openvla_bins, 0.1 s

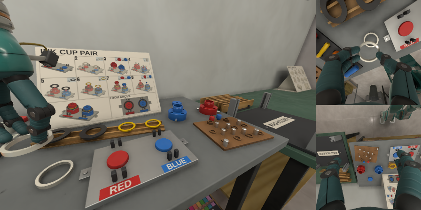R 265 -156 144, 1 94 35, -92 15 -36, 126, tips 0 -75 146, 12 74 147, -12 74 147. L -218 45 173, -2 94 34, 98 8 -17, 36, tips 0 26 145, 12 -27 146, -12 -27 146. Base. Head -23 20. Camera 209, 0 -94 -34

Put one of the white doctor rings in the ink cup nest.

128 128 128 128 128 128 255 128 128 128 128 128 128 128 128 128 146 127 133 128 128 128 44 128 128 128 128 128 128 128 128 128 128 128 128 128 128
